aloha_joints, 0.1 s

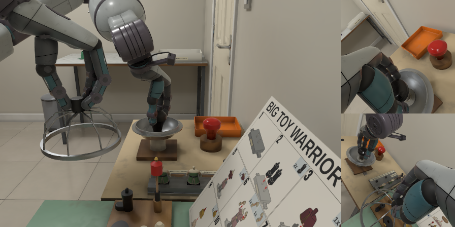R joints 144 34 -80 132 82 -76 63, 523 78 269, 0 0 -100, 76 65 1, 14, tips 21 40 153, 30 75 155, 6 73 155. L joints 1 122 31 129 83 -96 142, 578 404 125, -2 -2 -100, -8 -100 2, 60, tips 21 -18 153, 30 -98 155, 5 -98 155. Torso joints 282. Camera 803 -352 416, -23 91 -34, 97 24 -1
[0.012, 2.133, 0.536, 2.253, 1.456, -1.675, 2.480, 0.51, 0.021, -0.018, 0.153, 0.030, -0.098, 0.155, 0.005, -0.098, 0.155, 2.518, 0.599, -1.404, 2.308, 1.427, -1.322, 1.097, 0.11, 0.021, 0.040, 0.153, 0.030, 0.075, 0.155, 0.006, 0.073, 0.155, 0.282]

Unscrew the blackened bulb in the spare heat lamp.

[0.131, 1.977, 0.463, 2.361, 1.203, -1.546, 2.059, 0.50, 0.021, -0.017, 0.153, 0.030, -0.099, 0.155, 0.005, -0.099, 0.155, 2.518, 0.597, -1.404, 2.307, 1.427, -1.323, 1.097, 0.00, 0.023, 0.053, 0.149, 0.029, 0.064, 0.152, 0.006, 0.069, 0.153, 0.282]
